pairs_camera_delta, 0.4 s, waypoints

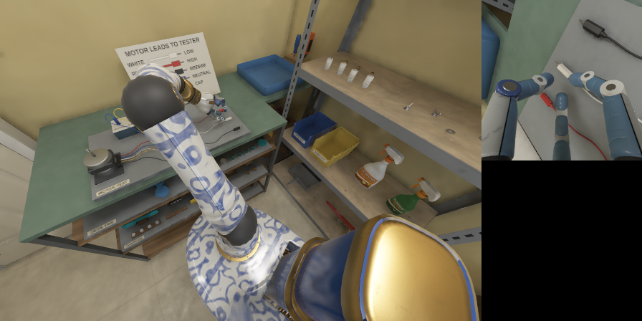R -88 -221 751, 57 17 80, -64 70 31, 25, tips 0 -21 147, 18 10 147, -18 10 147. Camera 552, 0 -59 -81

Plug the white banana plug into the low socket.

position x=+25 y=+10 z=+37 rotation rx=+0.5 ry=+0.0 rz=+0.0 grip=-1 index index_x=+0 index_y=+0 index_z=+0 middle middle_x=+0 middle_y=+0 middle_z=+0
